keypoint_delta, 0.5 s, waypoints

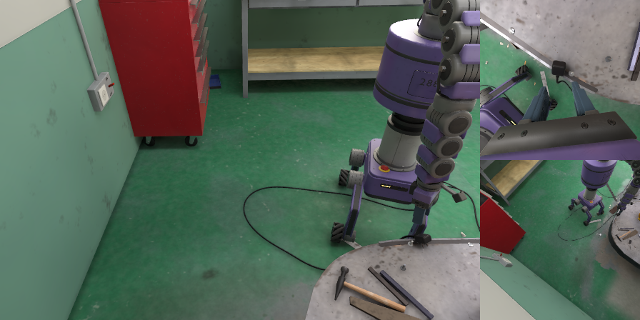R 573 793 700, 11 99 -9, -71 1 -71, 46. Base. Camera 906, -1 62 78, 100 2 0

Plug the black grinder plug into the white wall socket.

R517517497510499469484499505 B500500500
